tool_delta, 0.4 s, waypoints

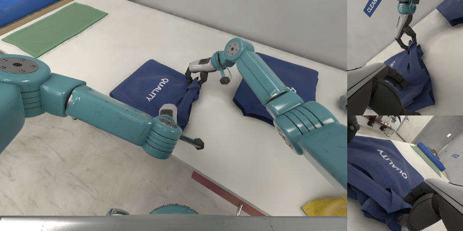R 85 504 480, -8 100 4, -88 -9 46, 6, tips 16 38 123, 21 58 124, 4 58 124. L -11 492 276, 0 99 13, 1 13 -99, 60, tips 15 -9 124, 21 -84 125, 4 -84 125. Base. Head 0 57. Camera 1329, 0 84 54, 100 0 0

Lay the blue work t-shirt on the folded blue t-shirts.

R499500500500500500495t500510497i500492497m500497499 L497495502498501509498t500498500i500501500m500500500 B500500500 E500499
